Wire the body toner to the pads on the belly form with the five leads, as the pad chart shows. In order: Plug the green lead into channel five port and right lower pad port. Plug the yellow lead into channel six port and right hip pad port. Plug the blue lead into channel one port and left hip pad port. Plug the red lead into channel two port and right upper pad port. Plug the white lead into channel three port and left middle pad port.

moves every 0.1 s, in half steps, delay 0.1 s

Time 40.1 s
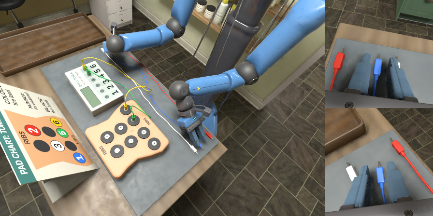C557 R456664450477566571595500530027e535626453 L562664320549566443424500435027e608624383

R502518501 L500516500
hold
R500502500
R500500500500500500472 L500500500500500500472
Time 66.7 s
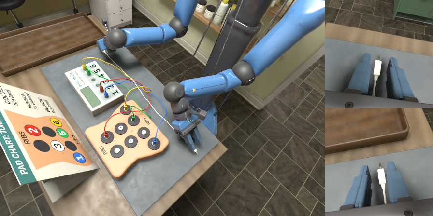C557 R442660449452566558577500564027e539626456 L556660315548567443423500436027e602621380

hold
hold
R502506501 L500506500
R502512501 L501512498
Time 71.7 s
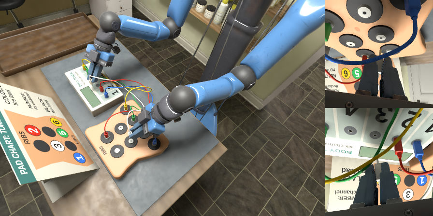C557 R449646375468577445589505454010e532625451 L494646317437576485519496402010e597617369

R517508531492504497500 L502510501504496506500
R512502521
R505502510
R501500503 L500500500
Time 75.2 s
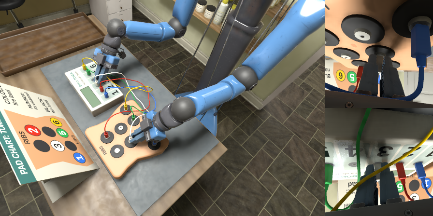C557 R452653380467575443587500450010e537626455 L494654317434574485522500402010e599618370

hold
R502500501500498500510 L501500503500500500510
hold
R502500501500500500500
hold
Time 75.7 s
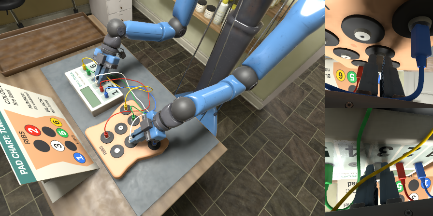C557 R452653380467575443587500451010e537626455 L494654317434574485522500402020e599618371

hold
hold
L501498498
R501492504 L504490499
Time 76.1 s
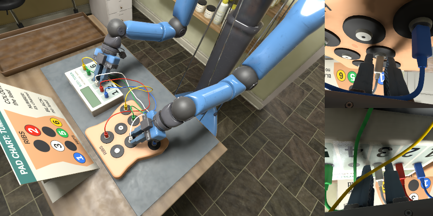C557 R452653380467575443587500451020e537626455 L494653317434574485522500402020e599618371

R503480510 L509480503
R507460515 L517460506
R512440519 L521440505
R512426519501500498500 L522426503501500498500
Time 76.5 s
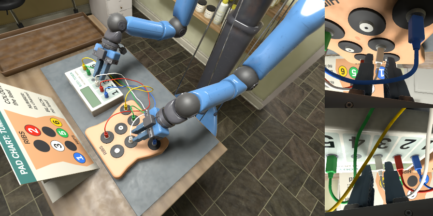C557 R453645383467575443587500451020e538626456 L498645318434574485522500402020e600619371

R511420518503500497500 L522420503502500494500
R515420530508500496500 L533420507503500492500
R524424546510500495540 L551422511503500491540
R538436568510500495540 L576436518504500489540
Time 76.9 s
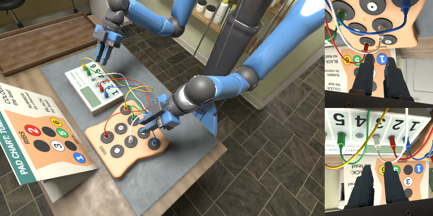C557 R458626392469579447587501451022e534626454 L507626320439578486522500403020e600618370

R549452585508500494540 L594452522502500488540
R552472588509500492540 L600474524502500488540
R548486582511500493540 L592488523502502488540
R534496560510500495536 L568496517504502489540
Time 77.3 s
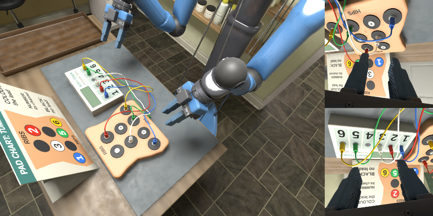C557 R468620408472583452587500450060e538626458 L526621324445582487522500402048e607621372

R521502537 L541502510503500492540
R509504518503498497500 L518504502501500496533
hold
L500500500501500498500
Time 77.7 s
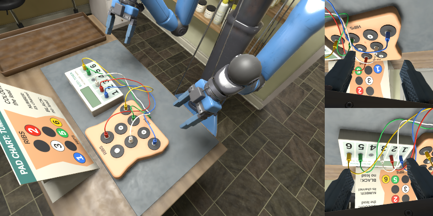C557 R470620413474585454587500451094e539627459 L532621325448584488522500402093e609622373

hold
hold
hold
hold
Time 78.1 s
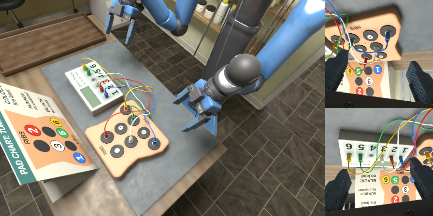C557 R470620413474585454587500451094e539627459 L532621325448585489522500402093e608622373

hold
hold
hold
hold
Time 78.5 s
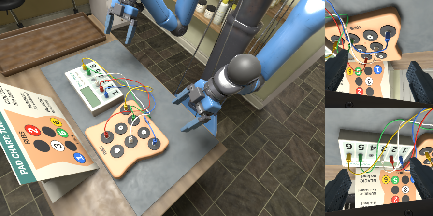C557 R470620413474585454587500451094e539627459 L532621325448585489522500402093e608622373

hold
hold
hold
hold
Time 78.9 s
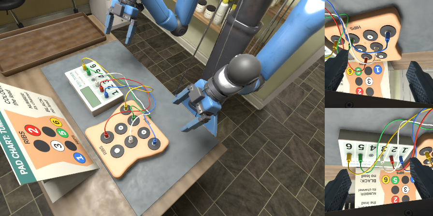C557 R470620413474585454587500451094e539627459 L532621325448585489522500402093e608622373

done
